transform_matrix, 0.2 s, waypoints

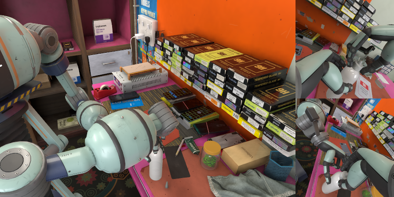R 530 140 153, 1 0 -100, -34 94 -1, 23, tips 15 26 124, 24 63 126, 6 64 126, -10 40 66. L 528 144 103, 76 -50 -41, -54 -84 0, 40, tips 16 -19 124, 24 -74 125, 6 -73 125, -10 -43 56. Camera 687 -360 671, -29 79 -53, 94 34 0
right matrix: -0.940 -0.342 0.008 0.530 -0.342 0.940 -0.005 0.140 -0.006 -0.007 -1.000 0.153; gripper: 0.023; thumb: 0.015 0.026 0.124; index: 0.024 0.063 0.126; middle: 0.006 0.064 0.126; ring: -0.010 0.040 0.066
left matrix: 0.344 -0.545 0.765 0.528 -0.225 -0.839 -0.496 0.144 0.912 -0.002 -0.411 0.103; gripper: 0.040; thumb: 0.016 -0.019 0.124; index: 0.024 -0.074 0.125; middle: 0.006 -0.073 0.125; ring: -0.010 -0.043 0.056

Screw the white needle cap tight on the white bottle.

right matrix: -0.942 -0.336 0.012 0.530 -0.336 0.942 -0.002 0.141 -0.011 -0.006 -1.000 0.154; gripper: 0.019; thumb: 0.015 0.024 0.124; index: 0.024 0.057 0.126; middle: 0.006 0.060 0.126; ring: -0.010 0.040 0.065
left matrix: 0.346 -0.545 0.764 0.527 -0.224 -0.839 -0.497 0.144 0.911 0.000 -0.412 0.101; gripper: 0.025; thumb: 0.017 -0.043 0.118; index: 0.023 -0.062 0.123; middle: 0.005 -0.061 0.121
